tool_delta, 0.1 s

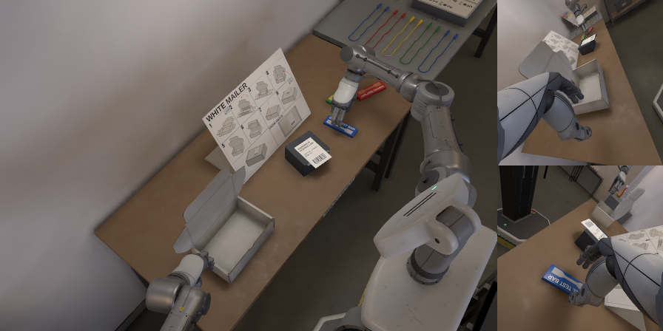R 268 1307 1103, -1 100 0, -60 0 -80, 62, tips 12 12 134, 25 90 135, 7 90 135, -11 44 71. L -210 1214 448, 2 100 6, -29 6 -95, 62, tips 12 -12 134, 26 -90 136, 7 -90 136, -11 -43 71. Base. Camera 1376, -6 82 56, 100 7 0

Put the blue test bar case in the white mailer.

R497501532t500500500i500500500m500500500r500500500 L500500500500500500499t500500500i500500500r500500500
